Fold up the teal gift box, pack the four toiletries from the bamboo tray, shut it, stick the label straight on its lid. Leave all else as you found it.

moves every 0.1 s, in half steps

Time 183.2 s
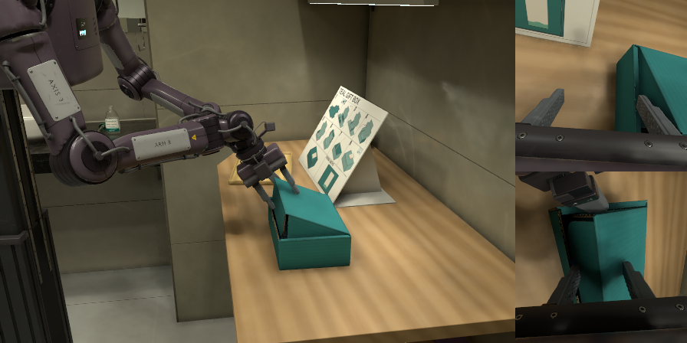C520 R514614512552585503585448505058e422563446 L517621546567574488507477403100e410554603

hold
R504504497500500502507
R502502498500500502510
hold
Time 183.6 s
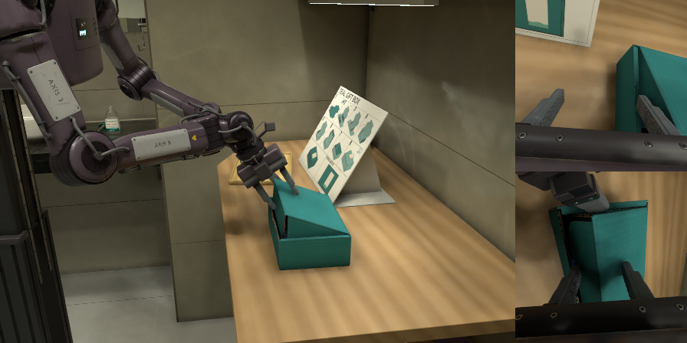C520 R514614512552586504585448505056e422563446 L517621546567574488507477403100e410554603

hold
R502500498500500500493
hold
hold
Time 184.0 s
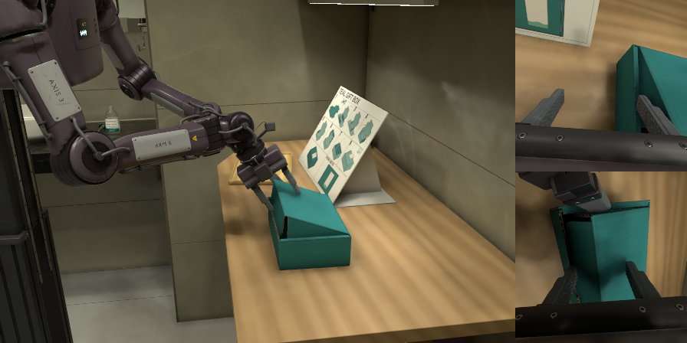C520 R514614512551586503586449506065e422563446 L517621546567574487507477403100e410554603

hold
R504498497502500500494
hold
R500500498
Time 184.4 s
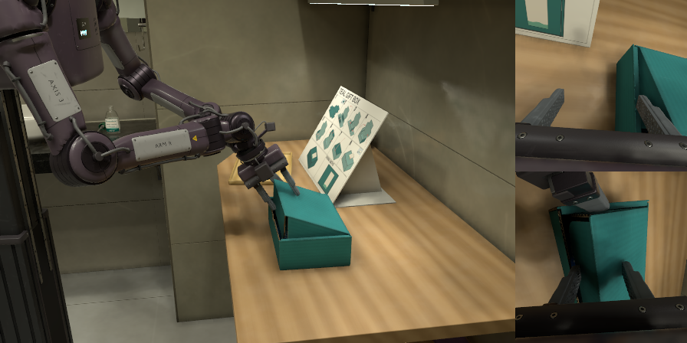C520 R514614512551586504586449505056e422563446 L517621546567574487507477403100e410554603

R495500497499502506514
R485500497498502521500
R477500496498500531500
R473502497498500535500
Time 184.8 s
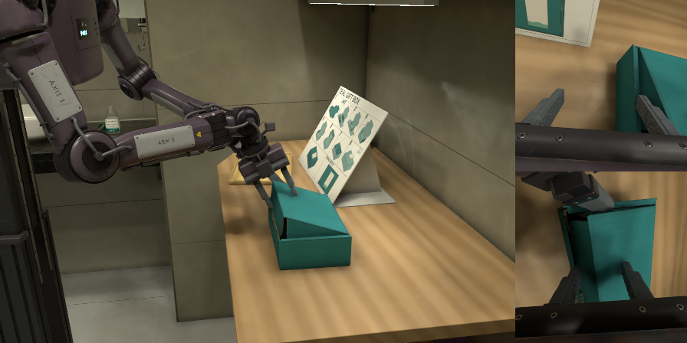C520 R512614511540592503591460506058e421563451 L517621546567574487507477403100e410554603

R471516497500500531500
R477536498499500518500
R481546497
R491532498
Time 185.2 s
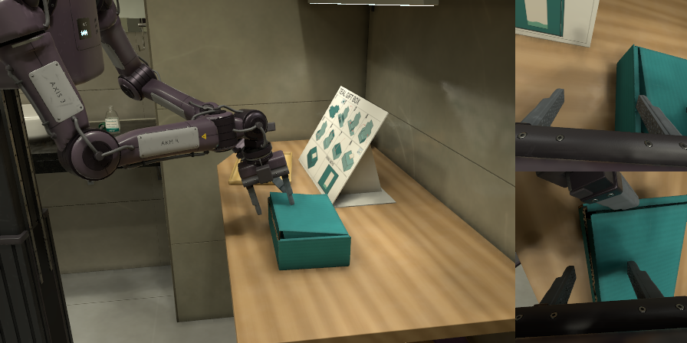C520 R508620511526596502596474506071e420563456 L517621545566574487507477403100e410554603

R496520499
R498512498
R498508498
hold
